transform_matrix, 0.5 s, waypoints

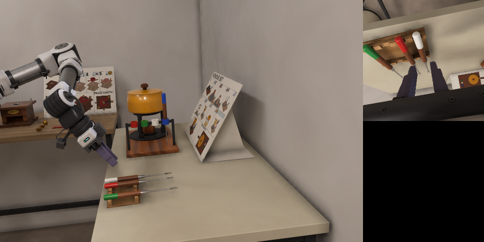R 709 -184 89, 57 4 -82, -6 100 0, 27. Base. Camera 810 -1151 445, 11 96 -25, 99 -13 -6
matrix: -0.821 -0.061 0.568 0.709 -0.049 0.998 0.037 -0.184 -0.569 0.003 -0.822 0.089; gripper: 0.027
base: 0.000 0.000 0.000

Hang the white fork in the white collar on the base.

matrix: -0.820 -0.063 0.569 0.721 -0.051 0.998 0.037 -0.183 -0.570 0.002 -0.822 0.029
